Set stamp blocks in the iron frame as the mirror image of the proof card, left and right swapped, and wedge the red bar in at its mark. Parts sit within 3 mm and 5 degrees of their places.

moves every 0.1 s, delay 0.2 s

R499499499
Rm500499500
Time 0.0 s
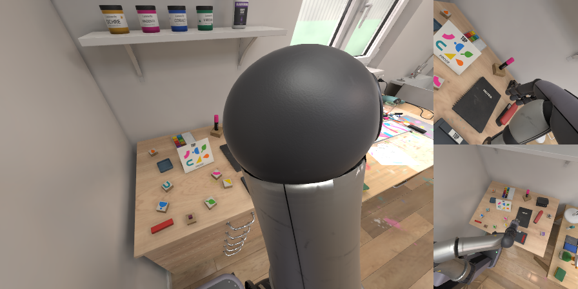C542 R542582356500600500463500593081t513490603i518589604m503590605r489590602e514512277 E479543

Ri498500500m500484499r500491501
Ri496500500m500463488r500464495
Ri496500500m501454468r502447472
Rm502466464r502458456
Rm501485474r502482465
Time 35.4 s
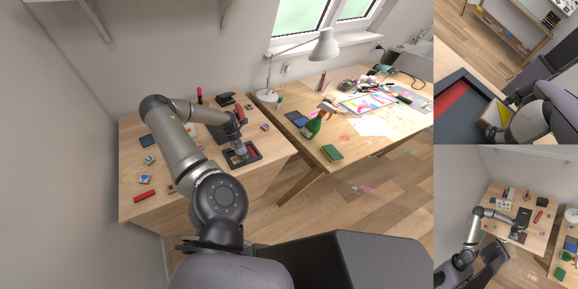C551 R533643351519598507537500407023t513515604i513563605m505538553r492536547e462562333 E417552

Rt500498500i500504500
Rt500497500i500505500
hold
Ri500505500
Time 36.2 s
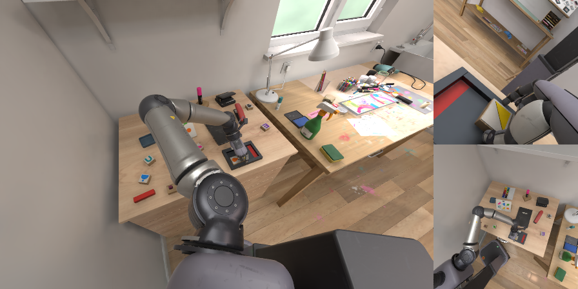C551 R533643351519598507537500407031t512510604i513569605m505538553r492535547e462562333 E417552

R451466498499513502500t500496500i500503500m500500505e480481478
R440475498499516503500t500495500i500505500m500500505r500499505e480484477
R435482499499517503500m500500505r500499505e483485478
R433487499499518504500m500499504r500500504
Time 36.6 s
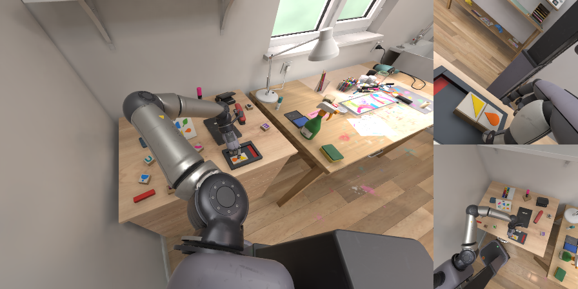C551 R521632351517598505527500404034t512508604i513571605m505538557r492534550e457556328 E417552

R432490498500519504500m500499503
R431492498500519504500
R431495498500519504500m500500501r500500501
R431497498500518504500m500500501
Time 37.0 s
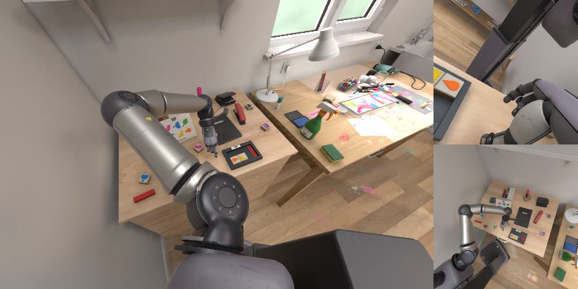C551 R497627350514599501505500400038t512505604i513574605m505537561r492534555e451551320 E417552

R431499498500518504500
R431500498500519504500
R431502498501519504500
R431503498501519504500
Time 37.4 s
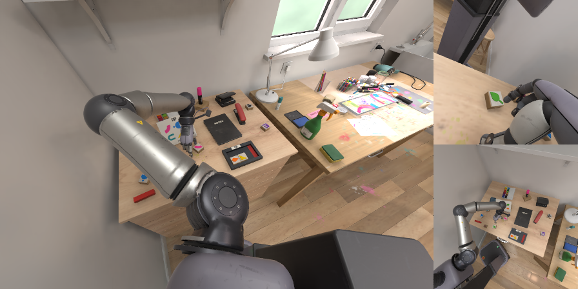C551 R473627350510599499483500401038t512505604i513574605m505536562r492534556e447549314 E417552

R432505497501519505500
R432507497502519505500
R432510498502519504500
R434513498502518503500
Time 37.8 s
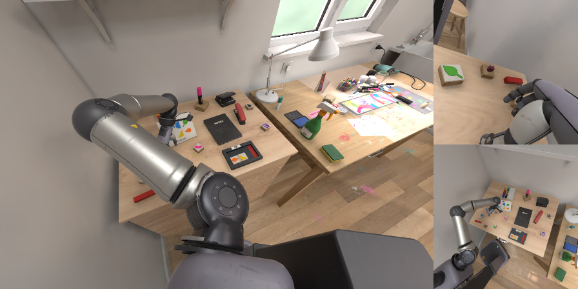C551 R449628349505600498461500408038t512505604i513574605m505536562r492534556e445549310 E417552

R439517498502517503500
R453521498502513503500
R468522499501509503500
R483516499501505502500
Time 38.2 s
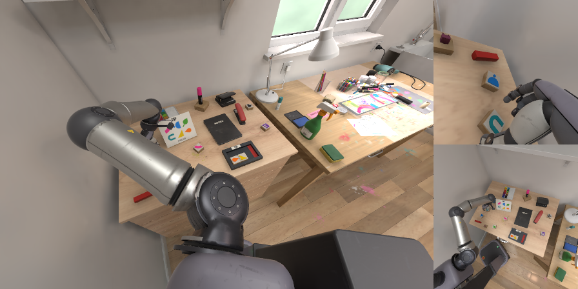C551 R427633349502600499443501418038t512505604i513574605m505536562r492534556e442552307 E417552

hold
hold
hold
hold
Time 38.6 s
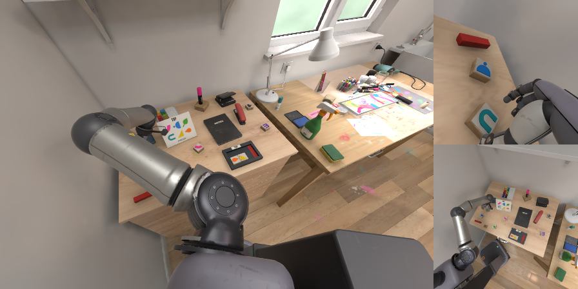C551 R421638349500600500438500421038t512505604i513574605m505536562r492534556e441556307 E417552

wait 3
R501499499
hold
hold
R502505499500501500500t500503500i500497500
R502511499t500508500i500492500m500500498r500500498
R502516499t500501500i499499500m500501500r500500499
R501516500500501500500t500506500i500494500m500500499
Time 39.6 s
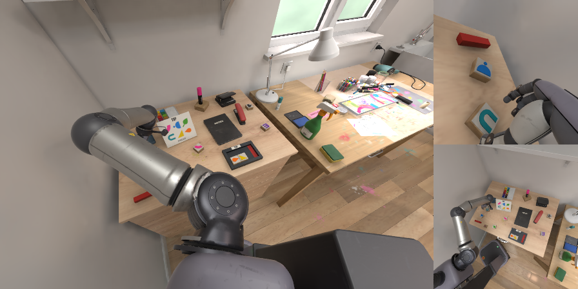C551 R421638349500600500438500421037t512505604i513573605m505536562r492534556e441556307 E417552

R501513500t500502500i500497500m500500501r500500501
R501509499t500504500i500495500
Rt500504500i500495500
Rt500504500i500495500
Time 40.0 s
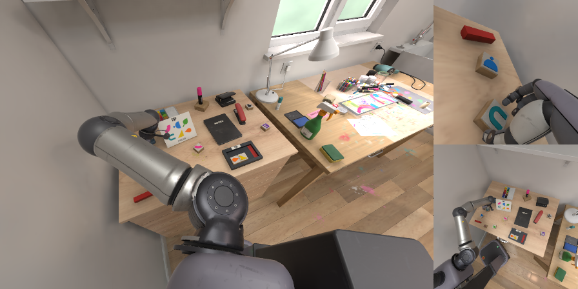C551 R421644349500600500437500422028t512511604i513567605m505537562r492534555e441559308 E417552

R500500499t500504500i500495500
Rt501505499i501494499
Rt501512498i501488498m500500497r500500498
R502497499t501517497i502483496
R509484500500498500500t501517497i502484496r500500497
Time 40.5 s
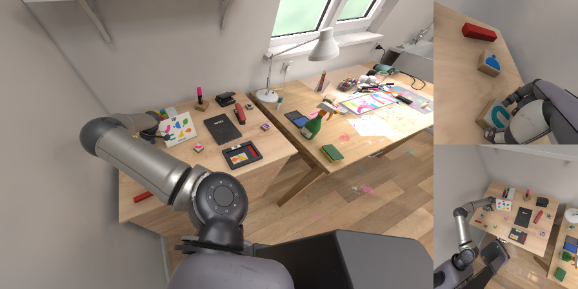C551 R421645349500600500437500422023t513514604i513562605m505537562r492534555e441560308 E417552

R518471500500495500500t501519496i502482495m500500497
R534464501500491500500r500500498
R548466502500488500500i502483496m500500497r500500498
R559472503500486500500
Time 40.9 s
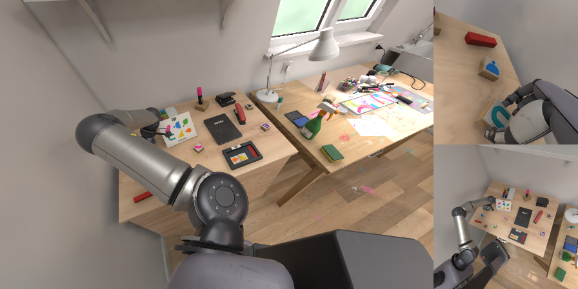C551 R425639349500600500440500420022t512514604i513561605m505537558r492534552e441557308 E417552

R564478503500485500500m500500498r500500498e511484510
R566484503500484500500e512488513
R566488502500483500500m500500498r500501498
R567491502500483499500
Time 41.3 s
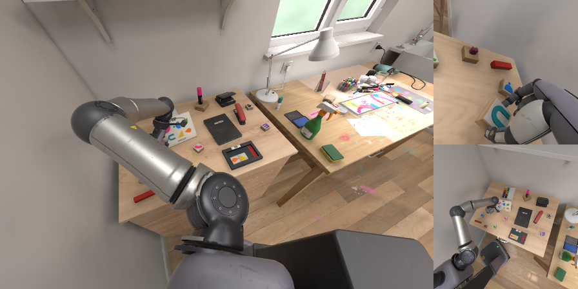C551 R445630350500600500454500411022t512515604i513562605m505537555r492534550e444550309 E417552

R567492503500483499500
R568495503500483499500m500501499r500501499
R568497503500483499500
R568498503500483499500
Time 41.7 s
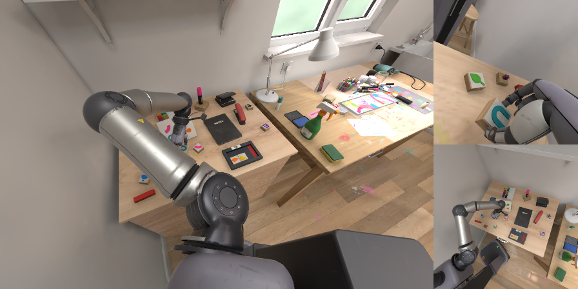C551 R468627352500600501473500404022t512515604i513562605m505537554r492535548e448548314 E417552

R567499503500482499500
R567501503500482500500
R567502502500483500500
R567503503500483500500
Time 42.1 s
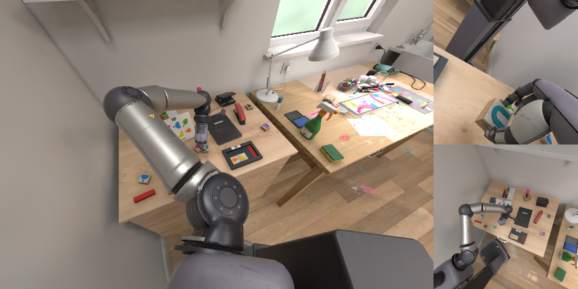C551 R492627353500600500494500400022t512515604i513562605m505538553r492536548e453549321 E417552

R567504503500483499500
R567505503500483499500e528509524
R566507503500483499500
R564510503501484500500
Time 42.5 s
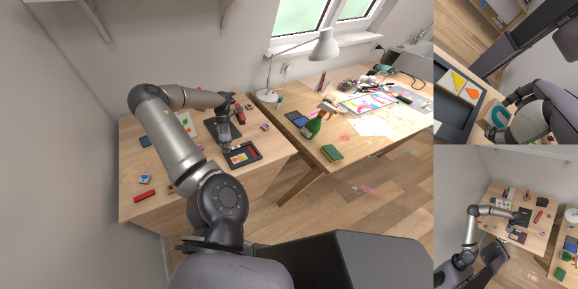C551 R515628355499600500514500401022t512515604i513562605m505538553r492536548e460553330 E417552

R558513502501485500500
R547516501501488499500
R533517501500491499500
R517512500
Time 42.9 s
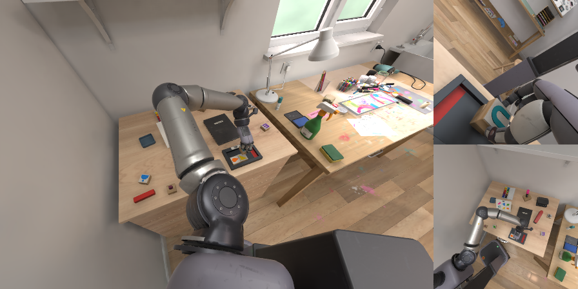C551 R537632356499600500533500405022t512515604i513562605m505538553r492536548e471556337 E417552

R507506500
hold
hold
R499499499
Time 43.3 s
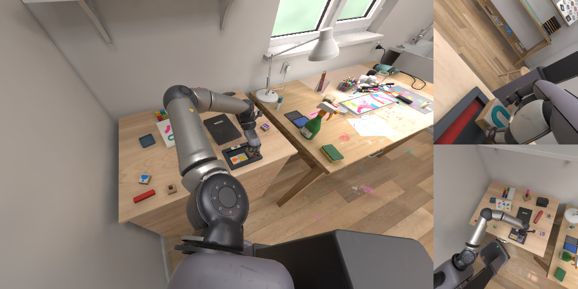C551 R544636356500600500538500408022t512515604i513562605m505538553r492536548e476560340 E417552

Rt503518496r500501499
hold
R498499499
hold
hold
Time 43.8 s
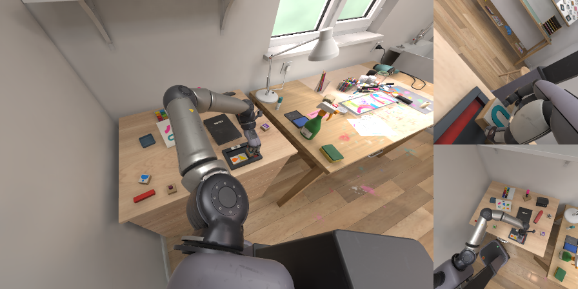C551 R543636356500600500538500408022t514515604i513562605m505538553r492537547e476560341 E417552

hold
hold
R499504499500499500500t500518496
R498510499500497500500
R499514499
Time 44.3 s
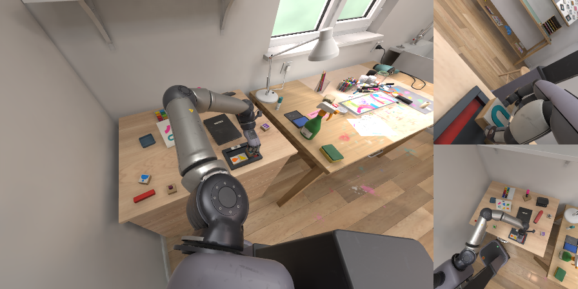C551 R543636356500600500538500408022t514515604i513562605m505538553r492537547e476560340 E417552

R499515498
R499512497
R499508496
R498505496
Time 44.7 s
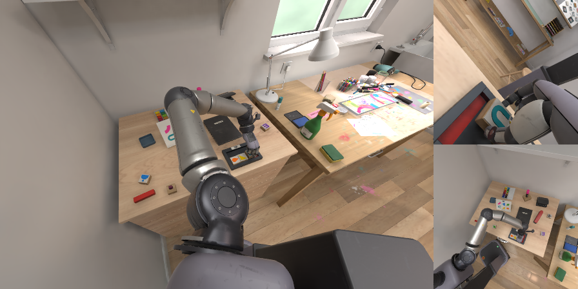C551 R543641356500600500540500409022t513515604i513562605m505538553r492537547e477561341 E417552

Rt501513498i501486497
R499502498t500505499i500495499
Rt500499500i500501500
Rt500498500i501502500
